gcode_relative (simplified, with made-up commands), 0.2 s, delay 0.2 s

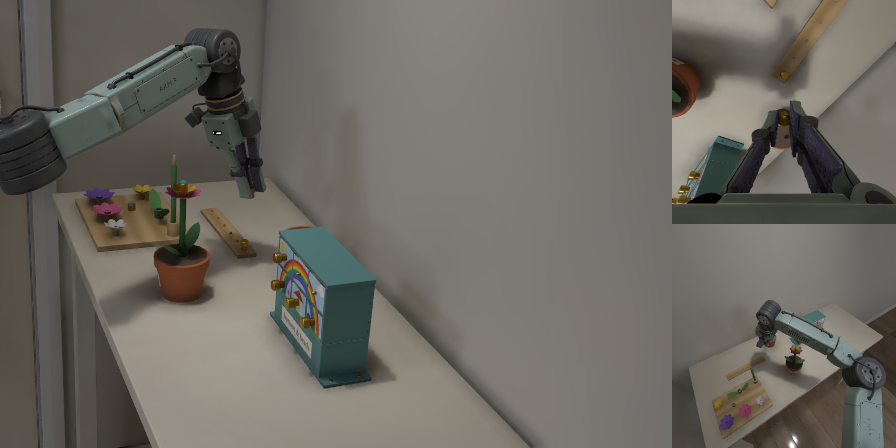R 841 48 147, 28 7 -96, 57 79 23, 13. Base. Camera 683 -1509 746, 18 90 -39, 98 -17 8

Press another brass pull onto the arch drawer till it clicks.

G91 G1 X-2.5 Y-37.9 Z18.4 A5.6 B-8.8 C-4.8 S0.0
